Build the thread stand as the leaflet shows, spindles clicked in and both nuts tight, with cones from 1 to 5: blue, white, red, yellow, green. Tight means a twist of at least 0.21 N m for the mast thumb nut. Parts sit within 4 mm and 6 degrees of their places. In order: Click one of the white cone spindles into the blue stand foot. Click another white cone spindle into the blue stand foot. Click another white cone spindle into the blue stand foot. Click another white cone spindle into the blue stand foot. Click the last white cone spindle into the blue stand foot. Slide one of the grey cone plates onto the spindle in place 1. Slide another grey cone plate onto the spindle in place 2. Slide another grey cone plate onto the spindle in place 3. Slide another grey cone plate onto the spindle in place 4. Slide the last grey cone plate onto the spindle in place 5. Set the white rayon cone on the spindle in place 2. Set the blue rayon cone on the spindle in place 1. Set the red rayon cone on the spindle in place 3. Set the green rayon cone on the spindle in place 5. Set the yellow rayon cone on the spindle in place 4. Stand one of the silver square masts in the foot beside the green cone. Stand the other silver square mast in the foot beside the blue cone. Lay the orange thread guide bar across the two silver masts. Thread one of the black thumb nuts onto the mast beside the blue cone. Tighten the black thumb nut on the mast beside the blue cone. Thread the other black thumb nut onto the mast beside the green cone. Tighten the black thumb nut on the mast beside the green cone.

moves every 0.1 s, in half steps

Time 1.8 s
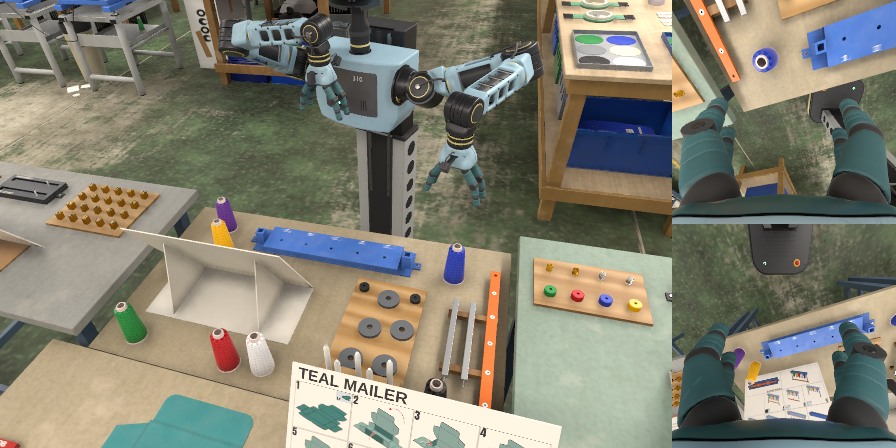C540 R480654564500600500582500442112t519434631i519566631m481566631r481434631e417614604 L562680490500600500418500558112t519566631i519434631m481434631r481566631e611624549

R499500504 L499498504
R484500504500504500500
R463502507500510500500t500501500i500499500m500499500r500501500
R431504508498520499500t500512500i500488500m500488500r500512500
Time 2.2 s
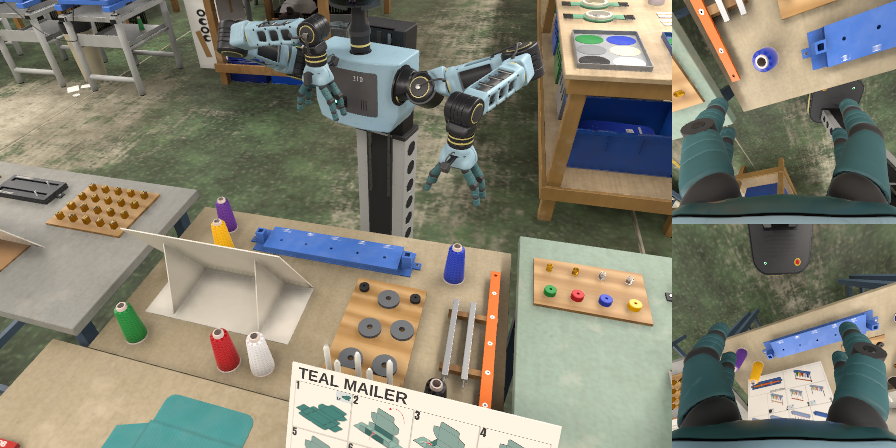C540 R477655564500600500580500440112t519435631i519565631m481565631r481435631e416615605 L562680490500600500418500557112t519566631i519434631m481434631r481566631e611624549

R403508513498528499500
R386512517500534500500t500511500i500489500m500489500r500511500
R376516520502536501500t500510499i500490499m500490499r500510499e438528576
R375520524502536501500t500511500i500490500m500490500r500510500e443528582
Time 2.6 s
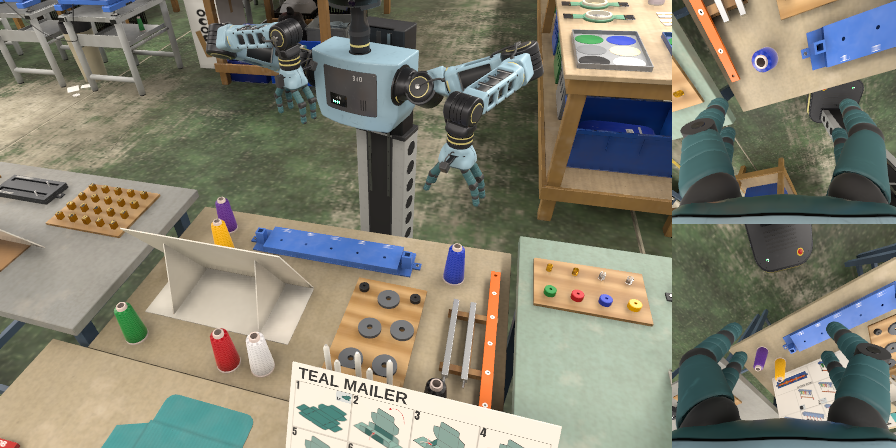C540 R458657566501600500566499425084t519450631i519551631m481551631r481449631e405619616 L562680490500600500418500557112t519566631i519434631m481434631r481566631e611624549

R376522529499536502500t500511500i500489500m500489500r500511500
R377524533499534502500t500512500i500489500m500489500r500511500
R377528535501534502500t500511500i500489500m500489500r500511500
R376528537501534502500t500505500i500490500m500490500r500510500
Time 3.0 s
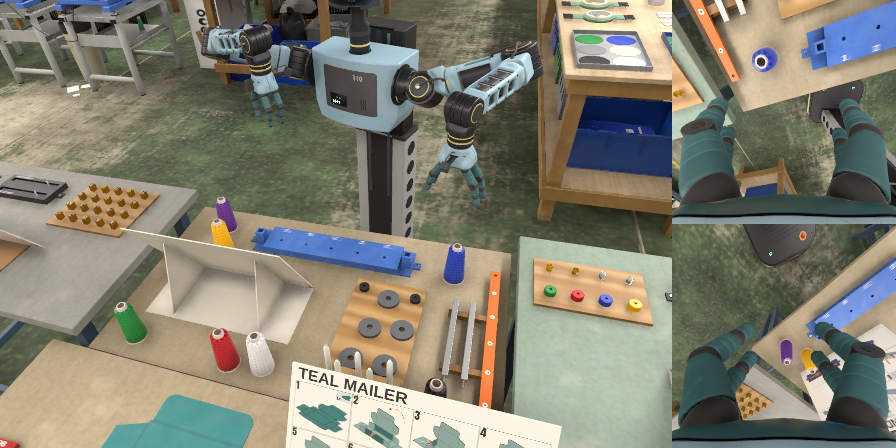C540 R436661571501600500550499413058t519464631i519538631m481538631r481462631e396626631 L562680490500600500418500557112t519566631i519434631m481434631r481566631e612624549

R378530537501532502500t500504500i500496500m500496500r500504500
R379530540499532502500t500501500e482538582
R381530542501530502500t500507499i500493499m500493499r500507499e489534580
R380530544501530502500t500501500i500498500m500498500r500502500
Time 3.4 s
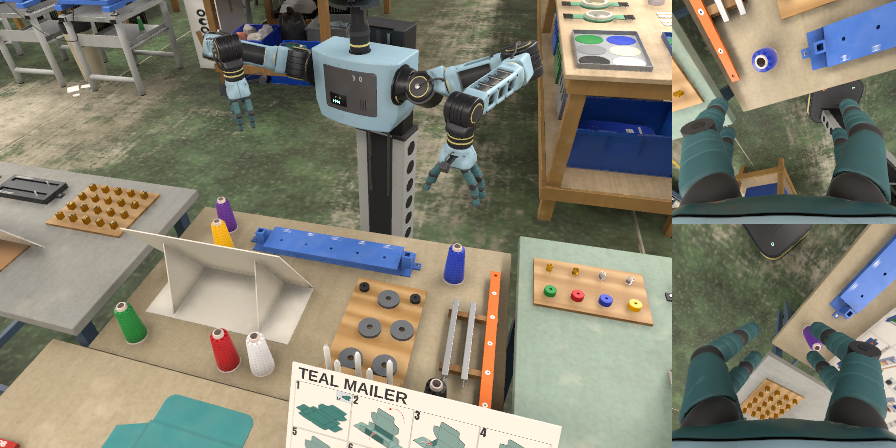C540 R416667577501600500533500406048t519469631i519533631m481533631r481467631e392633645 L562680490500600500418500557112t519566631i519434631m481434631r481566631e612624549

R382530547501530502500t500506499i500491499m500491499r500509499
R382530547499530502500t500498500i500501500m500501500r500499500
R383530549499528502500
R383528551501526502500
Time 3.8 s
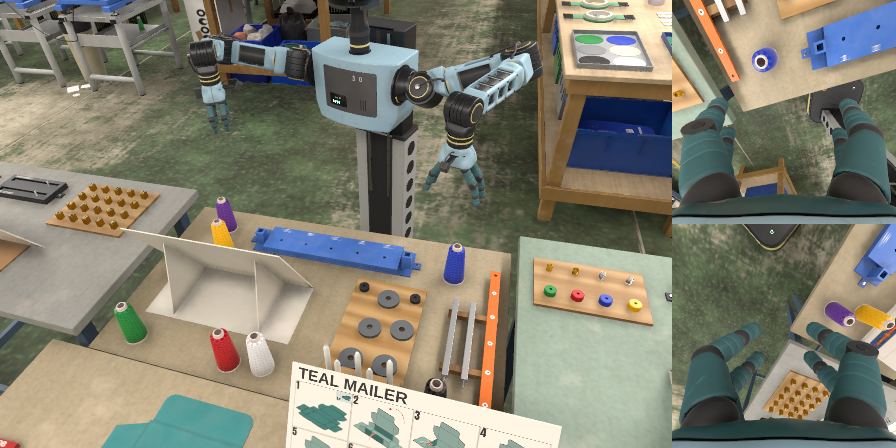C540 R395672585501600499516499401048t519468631i519532631m481532631r481468631e392639657 L562680490500600500418500557112t519566631i519434631m481434631r481566631e611624549

R384526554501524502500
R383524556501524502500
R385522558499522502500
R387520559499520502500
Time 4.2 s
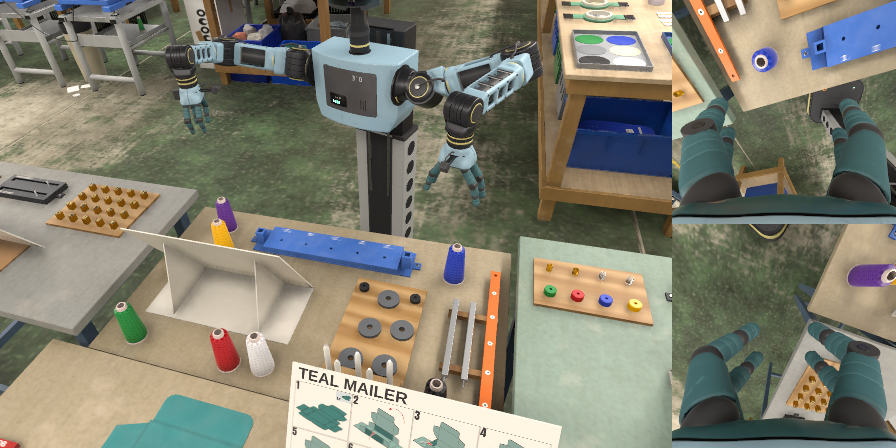C540 R375676594501600500502500400049t519467631i519533631m481533631r481467631e393644664 L562680490500600500418500557112t519566631i519434631m481434631r481566631e611624549

R388516561501518502500
R400512556501516502500
R416506550501512502500
R445504535 L502500501
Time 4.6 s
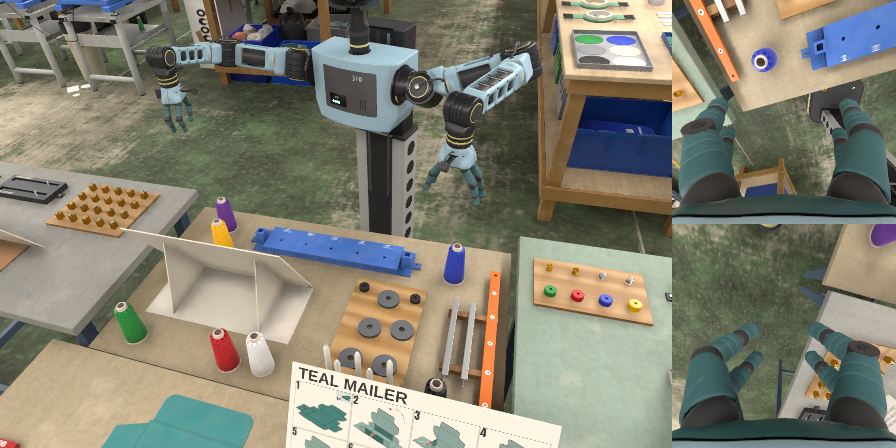C540 R359678603502600500494500400049t519467631i519533631m481533631r481467631e394646667 L562680490500600500418500557112t519566631i519434631m481434631r481566631e611624549

R472500519501504504500
hold
hold
hold
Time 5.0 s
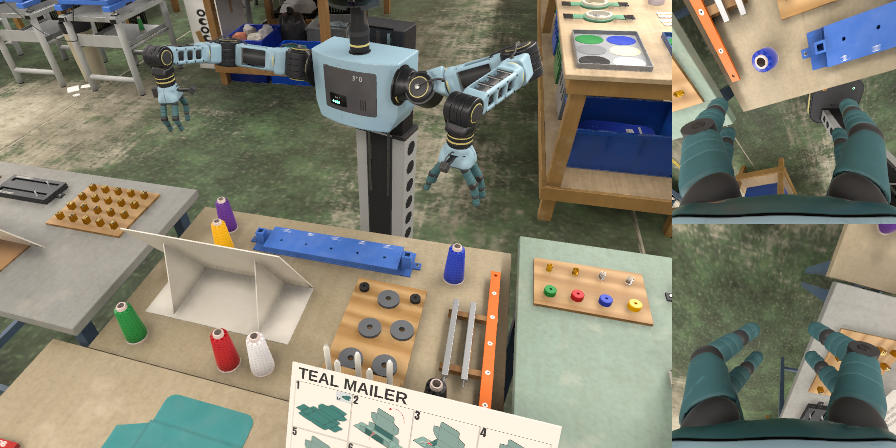C540 R356679605500600500492500400049t519467631i519533631m481533631r481467631e394646668 L562680490500600500418500557112t519566631i519434631m481434631r481566631e611624549

hold
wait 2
R501498502 L503498505
hold
hold
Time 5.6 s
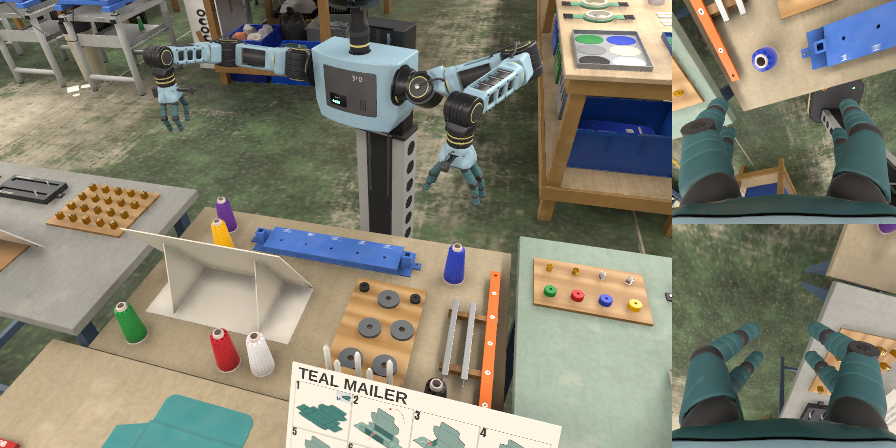C540 R356678605500600500492500400049t519467631i519533631m481533631r481467631e394646668 L562680491500600500418500557112t519566631i519434631m481434631r481566631e612624549

hold
hold
R501498502e502490501 L502498501
R501490502e502484501 L502492501e501492498
R501478502e500474500 L501480502e501480498
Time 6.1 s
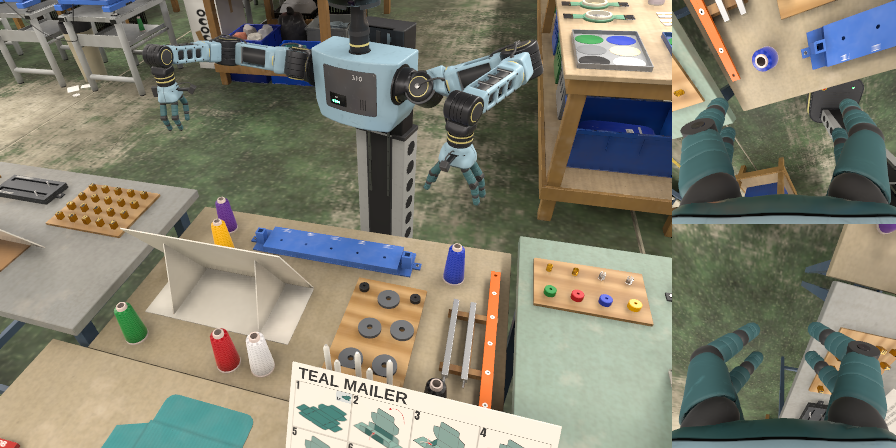C540 R356678605500600500492500400049t519467631i519533631m481533631r481467631e394645668 L562679490500600500418500557112t519566631i519434631m481434631r481566631e612624549

R502464501e500464500 L501464502e500464500
R502450501e499454498 L501450502e498454499
R502438501e499448496 L502438501e498450499
R501440502e499448496 L502440501e499452498
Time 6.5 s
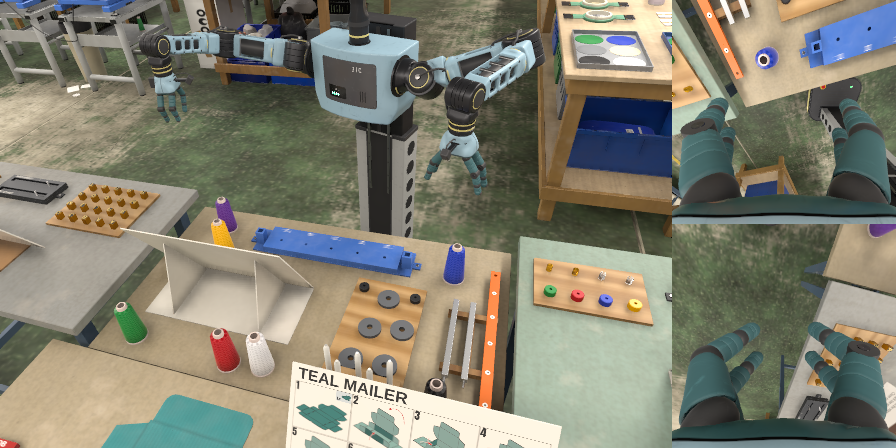C540 R356669605500600500492500400049t519467631i519533631m481533631r481467631e394638668 L562670490500600500418500557112t519566631i519434631m481434631r481566631e611617549

R501444502e499450498 L501446502e501452498
R501450502e500450500 L501450502e501450498
R501450502e500448500 L501448502e501448498
R501446502e501444498 L501444502e499446498
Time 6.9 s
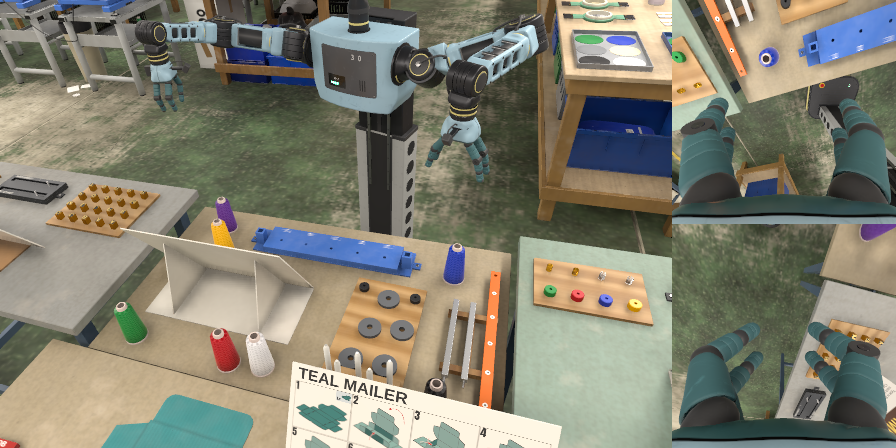C540 R356660605500600500492500400049t519467631i519533631m481533631r481467631e394629668 L562661491500600500418500557112t519566631i519434631m481434631r481566631e612608549

R501444502e501446498 L501444502e499448498
R502446501e499448498 L502448501e499448498
R502446501e499448498 L502448501e501448498
R502444501e501446498 L502446501e501446498
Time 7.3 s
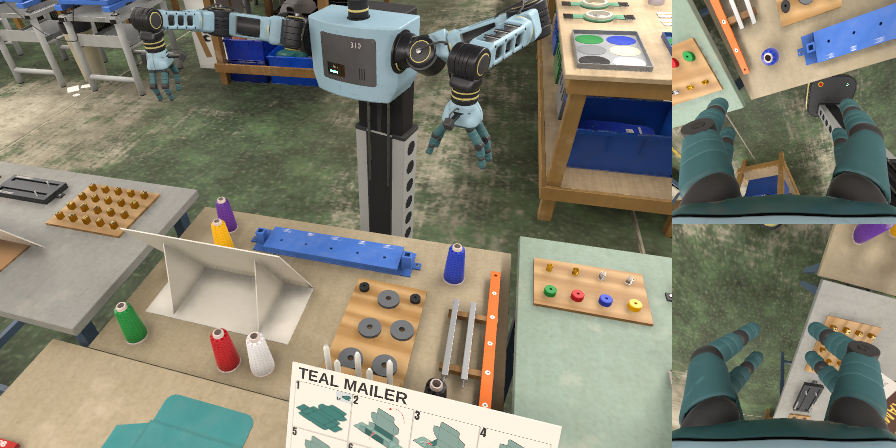C540 R356650605500600500492500400049t519467631i519533631m481533631r481467631e394620667 L562652490500600500418500557112t519566631i519434631m481434631r481566631e611599549

R501444502e500444500 L501444502e500444500
R501446502e500444500 L501446502e500446500
R501454502e499448502 L501454502e501448498
R501468502e501458502 L501468502e501458498
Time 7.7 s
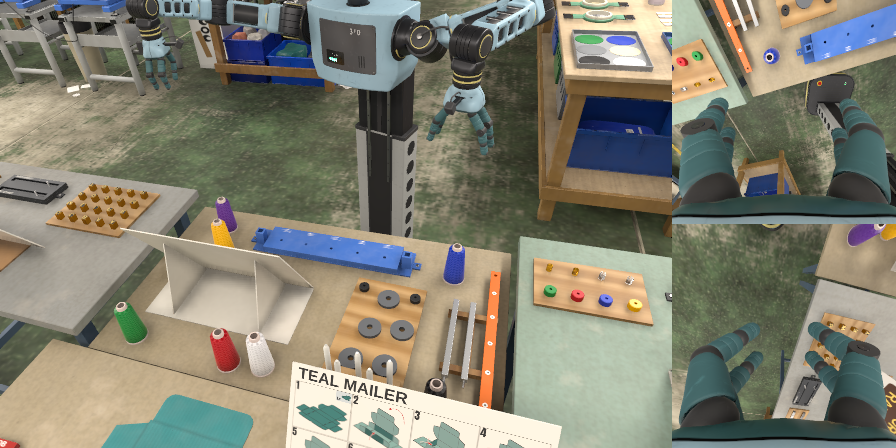C540 R356642605500600500493500400049t519467631i519533631m481533631r481467631e394610668 L562643490500600500418500557112t519566631i519434631m481434631r481566631e612589549

hold
hold
hold
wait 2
B501501499
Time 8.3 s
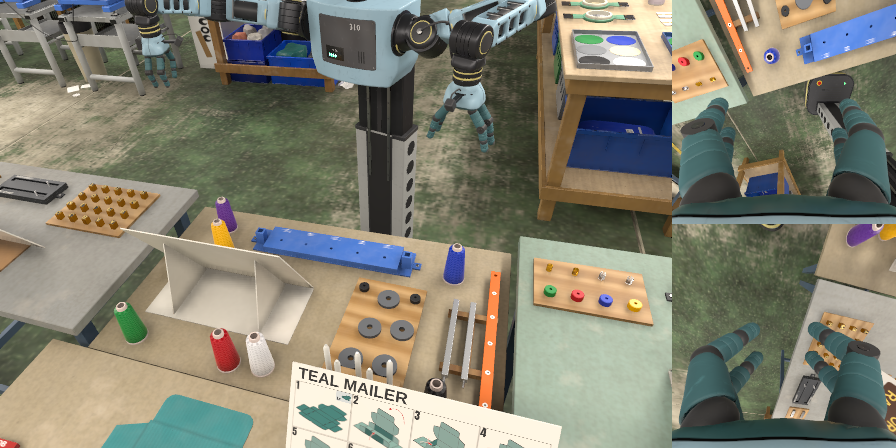C540 R356641605500600500492500400049t519467631i519533631m481533631r481467631e394607668 L562642490500600500418500557112t519566631i519434631m481434631r481566631e612586549

B505506496
B511515491
B519526485
B527536479
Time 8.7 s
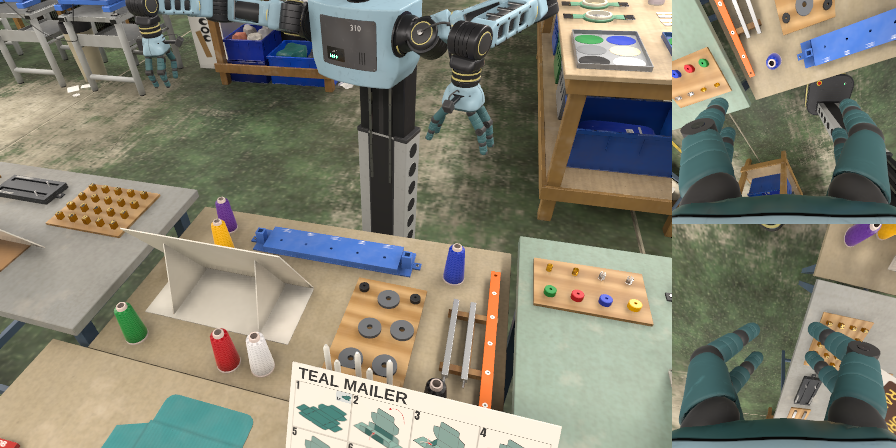C540 R357641604500600500490500400049t519467631i519533631m481533631r481467631e397607664 L560641484500600500420501559112t519566631i519434631m481434631r481566631e612586540

B534543474
B538548470
B540551468
B541552468
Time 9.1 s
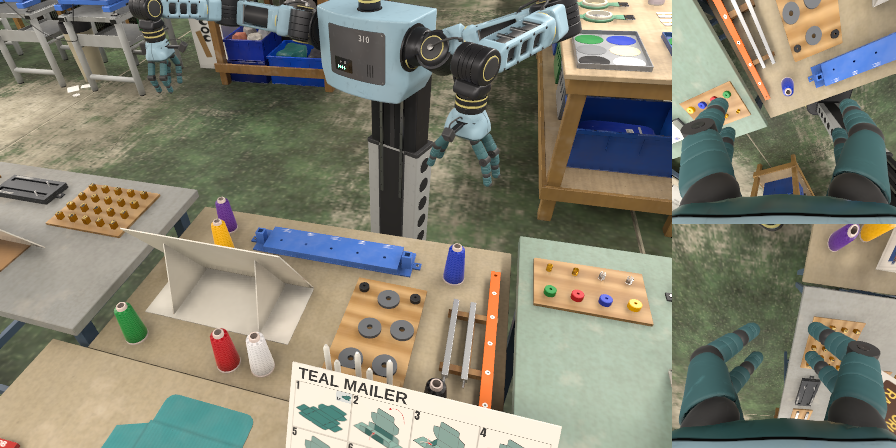C540 R364640591500600500482500402049t519467631i519533631m481533631r481467631e408607650 L556642456500600500425500566112t519566631i519434631m481434631r481566631e611586509

B539550469
R501498504 B536546471
B532541475
B526533480
